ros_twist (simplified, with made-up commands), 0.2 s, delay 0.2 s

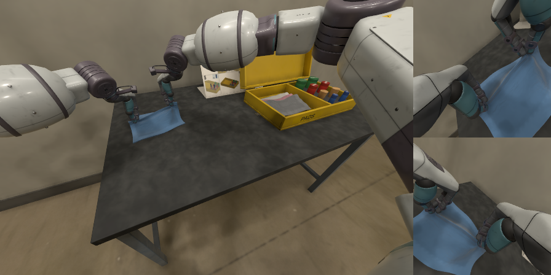R 906 -99 101, 0 -1 -100, 97 23 0, 0, tips 20 48 152, 31 60 154, 5 62 153. L 904 75 53, 2 0 -100, -98 19 -2, 0, tips 21 -42 153, 29 -60 154, 5 -56 153. Base. Head -22 42. Camera 256 -31 433, 69 -28 -67, -37 -93 0

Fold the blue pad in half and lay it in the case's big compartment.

right_twist: {linear: {x: -0.001, y: -0.002, z: 0.002}, angular: {x: -0.02, y: 0.01, z: 0.00}}
right_gripper: {position: 0.000}
right_thumb: {thumb_x: 0.000, thumb_y: 0.000, thumb_z: 0.000}
right_index: {index_x: 0.000, index_y: 0.000, index_z: 0.000}
right_middle: {middle_x: 0.000, middle_y: 0.000, middle_z: 0.000}
left_twist: {linear: {x: 0.000, y: -0.002, z: 0.028}, angular: {x: 0.00, y: 0.02, z: 0.01}}
left_gripper: {position: 0.000}
left_thumb: {thumb_x: 0.000, thumb_y: 0.000, thumb_z: 0.000}
left_index: {index_x: 0.000, index_y: 0.000, index_z: 0.000}
left_middle: {middle_x: 0.000, middle_y: 0.000, middle_z: 0.000}
cmd_vel: {linear: {x: 0.000, y: 0.000}, angular: {z: 0.00}}
head: {pan: 0.00, tilt: 0.00}
